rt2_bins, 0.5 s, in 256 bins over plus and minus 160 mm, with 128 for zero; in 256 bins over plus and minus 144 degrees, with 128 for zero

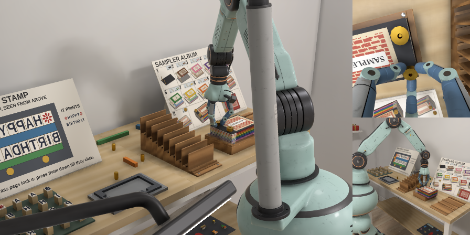R 359 -324 92, 0 1 -100, 82 58 0, 19, tips 0 -18 146, 14 7 146, -15 10 147. Base. Camera -511 1205 821, 52 -76 -38, -82 -57 1

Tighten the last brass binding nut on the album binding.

0 128 128 128 128 128 75 248 128 128 128 127 128 128 128 128 128 128 128 128
